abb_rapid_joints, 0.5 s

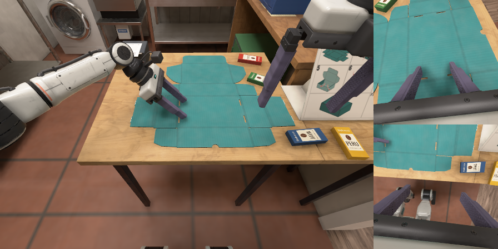R joints 124 53 -101 112 -64 96 -116, 388 -222 226, 1 3 -100, -8 -100 -3, 128. L joints 71 24 -75 64 105 -65 -60, 575 15 20, 0 -65 -76, -100 0 0, 70. Torso joints 298. Base. Head 0 52. Camera 145 -1 461, 62 0 -78, 0 -100 0
T_ROB_R: MoveAbsJ [124.4,52.5,-100.7,112.4,-64.1,96.0,-115.9], vmax, fine, tool0;
T_ROB_R: g_MoveTo 128.0;
T_ROB_L: MoveAbsJ [70.5,24.3,-74.6,64.1,105.4,-65.3,-60.4], vmax, fine, tool0;
T_ROB_L: g_MoveTo 70.4;
Set_torso [298.4];
Set_base [0.0,0.0,0.0];
Set_head [0.0,51.7];

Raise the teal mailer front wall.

T_ROB_R: MoveAbsJ [122.6,40.2,-104.0,121.9,-70.4,74.3,-63.8], vmax, fine, tool0;
T_ROB_L: MoveAbsJ [71.0,26.2,-76.0,64.8,106.9,-65.0,-61.5], vmax, fine, tool0;
Set_head [0.0,51.6];
